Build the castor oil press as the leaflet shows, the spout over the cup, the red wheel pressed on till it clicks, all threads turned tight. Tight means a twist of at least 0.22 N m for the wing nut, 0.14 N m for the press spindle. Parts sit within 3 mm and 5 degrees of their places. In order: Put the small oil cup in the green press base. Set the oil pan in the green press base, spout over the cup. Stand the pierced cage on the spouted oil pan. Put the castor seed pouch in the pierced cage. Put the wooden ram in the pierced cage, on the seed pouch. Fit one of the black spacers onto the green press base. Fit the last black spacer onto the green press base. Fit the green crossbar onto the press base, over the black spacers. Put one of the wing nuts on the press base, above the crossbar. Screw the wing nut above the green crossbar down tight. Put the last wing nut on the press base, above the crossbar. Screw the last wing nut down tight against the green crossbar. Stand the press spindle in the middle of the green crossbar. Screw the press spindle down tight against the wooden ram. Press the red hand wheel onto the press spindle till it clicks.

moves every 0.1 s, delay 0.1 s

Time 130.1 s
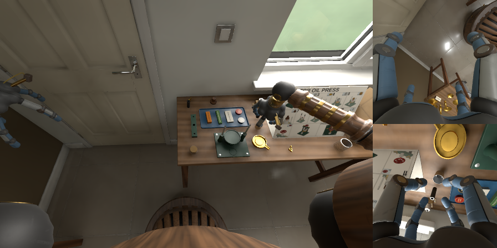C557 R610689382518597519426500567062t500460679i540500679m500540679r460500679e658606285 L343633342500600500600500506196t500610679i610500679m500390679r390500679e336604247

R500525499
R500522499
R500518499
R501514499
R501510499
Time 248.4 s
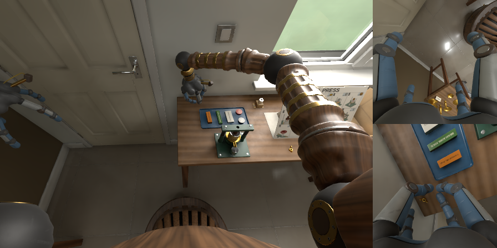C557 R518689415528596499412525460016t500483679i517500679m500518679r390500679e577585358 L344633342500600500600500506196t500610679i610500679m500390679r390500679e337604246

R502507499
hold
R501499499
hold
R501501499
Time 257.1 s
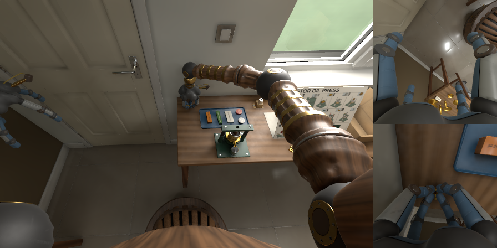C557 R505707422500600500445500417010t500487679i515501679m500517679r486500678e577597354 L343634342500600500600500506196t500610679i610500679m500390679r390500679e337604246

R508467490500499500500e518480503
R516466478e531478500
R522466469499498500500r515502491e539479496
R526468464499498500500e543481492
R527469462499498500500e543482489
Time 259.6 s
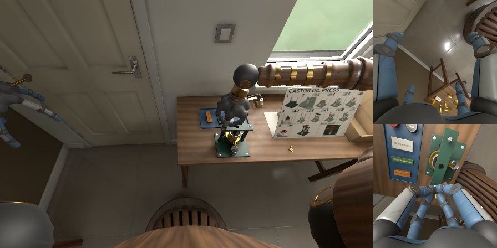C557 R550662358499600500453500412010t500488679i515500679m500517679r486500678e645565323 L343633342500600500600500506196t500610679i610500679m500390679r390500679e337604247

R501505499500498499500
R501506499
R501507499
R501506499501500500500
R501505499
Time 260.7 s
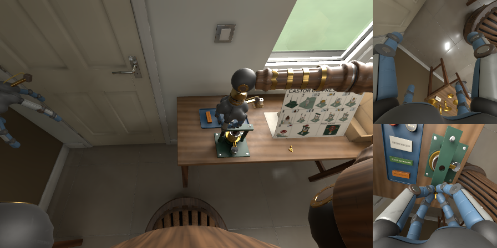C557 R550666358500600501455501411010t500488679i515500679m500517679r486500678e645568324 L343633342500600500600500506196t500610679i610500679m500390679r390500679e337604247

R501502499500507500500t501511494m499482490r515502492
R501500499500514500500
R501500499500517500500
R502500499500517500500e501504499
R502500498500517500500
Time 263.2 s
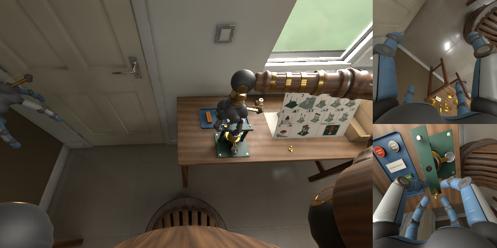C557 R550667358501600500416501445057t500463678i537500679m500539679r463500679e645574323 L343634342500600500600500506196t500610679i610500679m500390679r390500679e337604246

Rm500499500
R500499499
R495499498
R488498497
R485497497
R487497496e490499511
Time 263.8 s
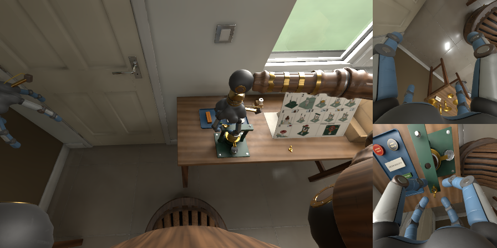C557 R546667357501600500416501445059t500461679i539500679m500539679r461500679e642575326 L343634342500600500600500506196t500610679i610500679m500390679r390500679e337604247

R498498490
R508499484
R506500480
R497500479
R487500484
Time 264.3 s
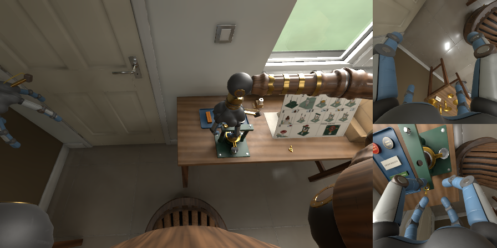C557 R545666350501600500416501445060t500459680i539500679m500539679r461500679e643574324 L343633342500600500600500505196t500610679i610500679m500390679r390500679e337604246

R481500493t500503499
R481500504
R484500513t500504498
R493500521t500502499
R504500521
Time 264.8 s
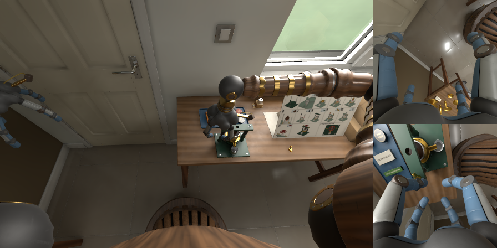C557 R537666351501600500416501446057t500463678i539500679m500539679r461500679e637576331 L343634342500600500600500506196t500610679i610500679m500390679r390500679e337604247

R515500515e509495493
R522501507t500496502e515495487
R522501495t500495502e516496485
R518500485t500493503e514497486
R508500480
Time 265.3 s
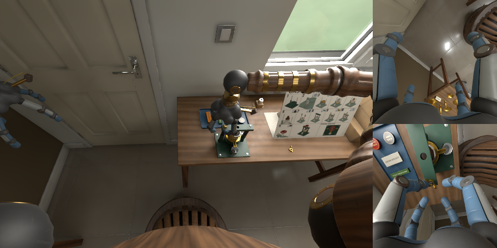C557 R545666355501600500416501445057t500463678i539500679m500539679r461500679e643574325 L343634342500600500600500505196t500610679i610500679m500390679r390500679e337604246

R497500479t500498501
R487500484
R481501492t500502499
R481500504t500504498
R484500513t500505498
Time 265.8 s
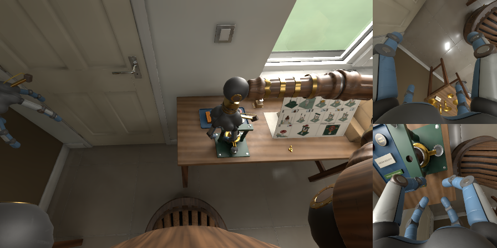C557 R540667348501600500416501445062t500457680i539500679m500539679r461500679e639576329 L343633342500600500600500506196t500610679i610500679m500390679r390500679e337604247

R493500522t500503499
R504500522t500502500
R515500516
R522500508t500497501e513495488
R522500496t500495502e515494486
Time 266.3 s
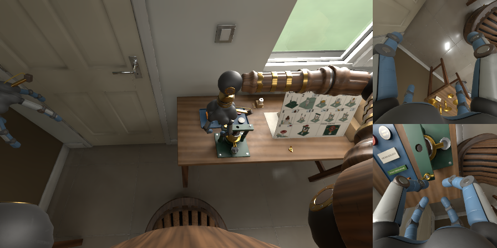C557 R541667356501600500416501445053t500466677i539500679m500539679r461500679e640575328 L343634342500600500600500505196t500610679i610500679m500390679r390500679e337604246

R518500486t500494502
R509500480t500495502
R498500479t500498501
R488500484
R481500492t500502499
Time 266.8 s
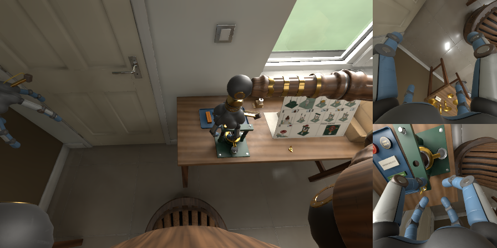C557 R544667349501600500416501445063t500457680i539500679m500539679r461500679e642575325 L343633342500600500600500506196t500610679i610500679m500390679r390500679e336604247

R481500503t500504498
R484500513t500505498
R493500522t500504499
R503500522
R514500516
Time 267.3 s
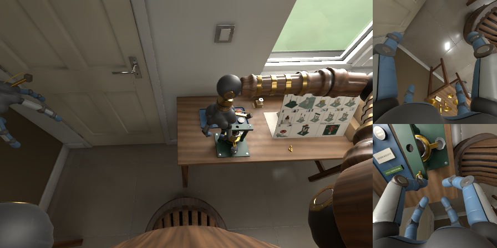C557 R538667353501600500416501446055t500464678i539500679m500539679r461500679e637577331 L343634342500600500600500506196t500610679i610500679m500390679r390500679e337604247

R522500508t500497501e514492488
R523500497t500495502
R519500487t500493502
R509500480t500494502
R499500478
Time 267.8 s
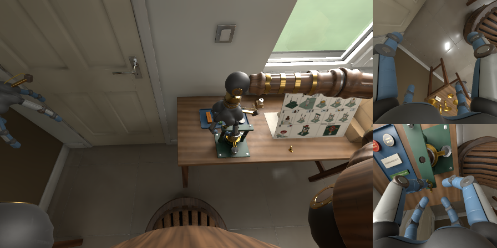C557 R546667353501600500416501445060t500460679i539500679m500539679r461500679e644575324 L343634342500600500600500505196t500610679i610500679m500390679r390500679e337604246

R488500484
R481500492t500502499
R481500503t500504499
R484500513t500506498
R493500522501500501500
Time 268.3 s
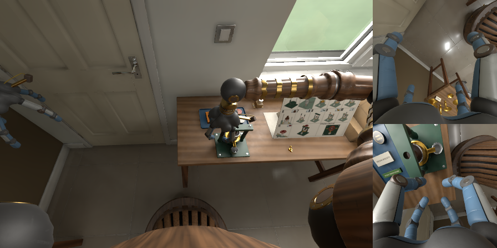C557 R539667349501600500416501446060t500460679i539500679m500539679r461500679e637577330 L343634342500600500600500506196t500610679i610500679m500390679r390500679e337604247

R503500522t500502499
R514500517
R521500509t500497502
R523500497t500495502e514495486
R520500489t500494503e515493486
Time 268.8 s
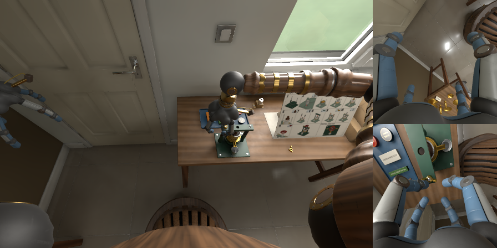C557 R543668356500600500416501446054t500465677i539500679m500539679r461500679e642576326 L343634342500600500600500505196t500610679i610500679m500390679r390500679e337604246

R516500490t500495502e510497489
R514500495t500496502
R512501503
R509501511t500501500
R505501510t500502499
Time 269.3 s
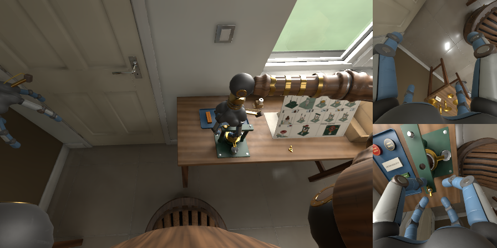C557 R549668356500600501416501445061t500459680i539500679m500539679r461500679e645575323 L343633342500600500600500506196t500610679i610500679m500390679r390500679e337604247

hold
R501500500
hold
R502499499500497500500t500504499i498500500m500497500r503500500
R502499499500482500500t500506499i496500500m500495500r505500500
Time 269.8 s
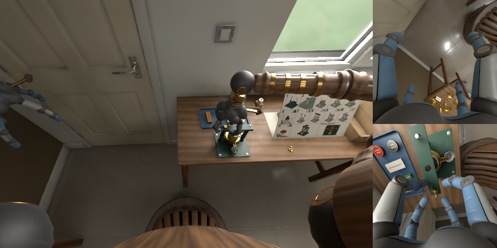C557 R550668357500600500416501445059t500461679i539500679m500539679r461500679e645574322 L343634342500600500600500505196t500610679i610500679m500390679r390500679e337604246

R501500499500470500500i496500500m500495500r505500500
R501500499500478500500t500504500i496500500m500495500r505500500
Rt500504500i496500500m500495500r505500500
Rt500504500i496500500m500495500r505500500
Rt500504500i496500500m500495500r505500500
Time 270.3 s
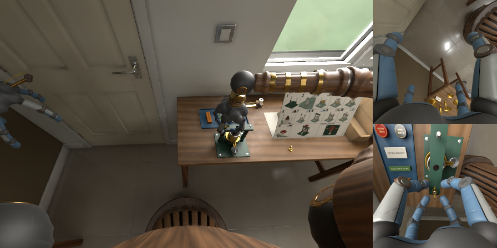C557 R550668357501600500437500422043t500469678i533500679m500532679r469500679e645572323 L343634342500600500600500506196t500610679i610500679m500390679r390500679e337604246

Rt500504500i496500500m500495500r505500500
Rt500504500i495500500m500495500r506500500
Rt500504500i495500500m500495500r506500500
Rt500504500i495500500m500494499r506500499
Rt500504500i495500500m500494499r506500499
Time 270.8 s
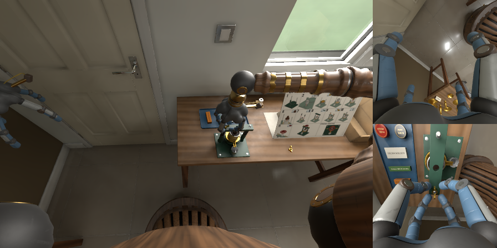C557 R550668357501600500437500423030t500475678i527500679m500524679r477500679e645572323 L343634342500600500600500506196t500610679i610500679m500390679r390500679e337604246

Rt500504500i495500500m500495500r505500500
Rt500504500i495500500m500496500r504500500
R501500499500499500500t500504500i495500500m500496500r505500500
Rt500504500i495500500m500495500r505500500
Rt500504500i495500500m500495500r501500500
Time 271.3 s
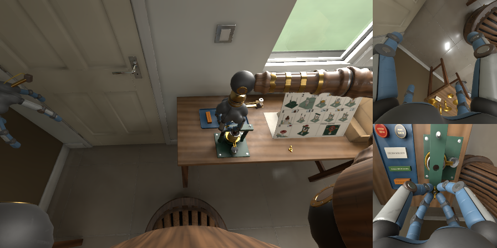C557 R550668357501600500437500422016t500482679i520500679m500517679r483500679e645572323 L343634342500600500600500506196t500610679i610500679m500390679r390500679e337604246

R501499499t500504500i494500500m500499500r499500499
R501500499500506500500t500499500i494500499m500500499
R501500499500524500500t500501499i497500498m500496498r504500498e501506499
R501500499501541500500t500506497i492500495m500489495r511500496
R501500499501547500500t500511495i487501492m499483492r516500493
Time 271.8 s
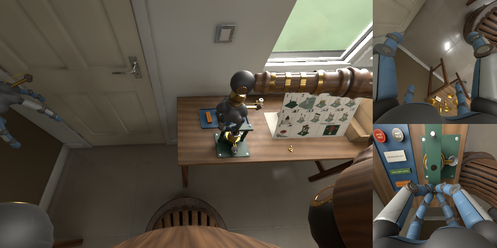C557 R550668357501600500420501440014t500483679i515500679m501516679r484500679e645575323 L343634342500600500600500506196t500610679i610500679m500390679r390500679e337604246

R501500499500548500500t500515492i480501488m498478487r519500489e502519495
R501500499500548500500t500515491i479501487m498478486r520500488
R501499499500548500500t500514492
R501499498500548500500m497478487e499520495
R501499498500549500500r518499489
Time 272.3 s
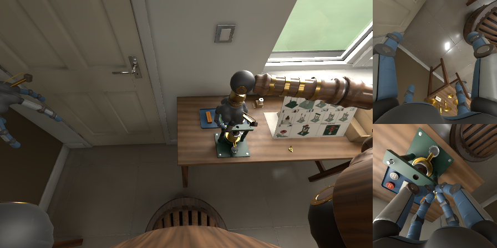C557 R550668357501600500404501526011t500485679i515499679m502515679r486500678e646585319 L343633342500600500600500506196t500610679i610500679m500390679r390500679e337604246

R501499498500550500500
R501499498500550500500e498521494
R500500498500542500500i479503487m493478487
R499499498500532500500i478504487m490478487r516497491
R499499498500519500500i478502487m494478487r517498489
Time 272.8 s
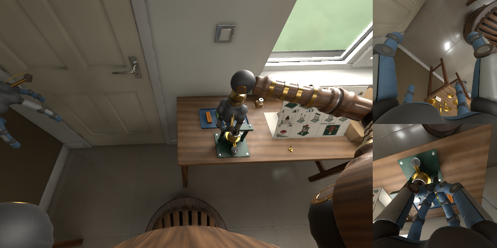C557 R550668357501600500456501590011t500485679i517498679m507515679r488502677e645596315 L343633342500600500600500506196t500610679i610500679m500390679r390500679e336604246

hold
hold
R498499498500501501500t500513492i477503486m495478487
Rt500508494i484503490m496485490r509497493
Rt500496498i499503496m496501496r494497499
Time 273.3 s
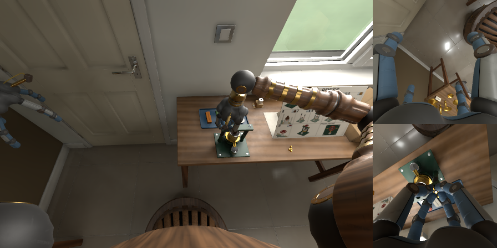C557 R550668357501600500466501594011t500485679i517497680m509515679r490503676e645597315 L343633342500600500600500506196t500610679i610500679m500390679r390500679e336604246

Rt500487500i510503499m495513500r482497502
Rt500486501i512503500m495515501r481498504
Rt500487502i513503501m494516502
Ri506501501m493509502
Rt500499500i501500500m496502500r498500500
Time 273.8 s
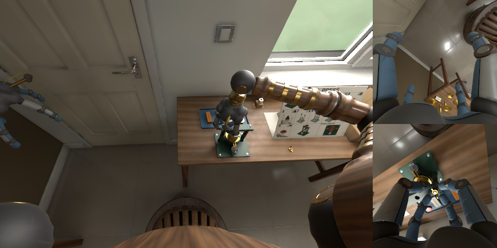C557 R550668357500600500467501594042t500469679i530500679m503530678r471500679e645597315 L343633342500600500600500506196t500610679i610500679m500390679r390500679e337604247

Rt500502500m498498500
hold
hold
R501500499
hold
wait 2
